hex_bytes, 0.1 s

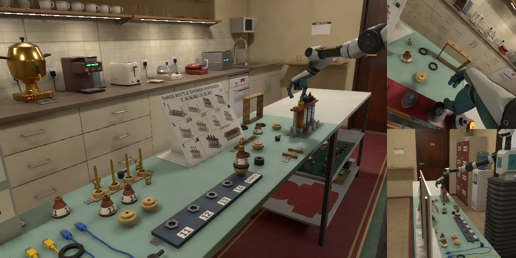R 533 289 1474, 0 100 -1, -74 0 67, 37, tips 16 25 123, 24 77 125, 6 78 125, -10 40 66, -21 39 60. Base. Camera 459, -1 29 96, 100 3 0

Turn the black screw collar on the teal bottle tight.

7F57B07FE8008008008CB7F87E7806800800800800800800800800800800800800800800800
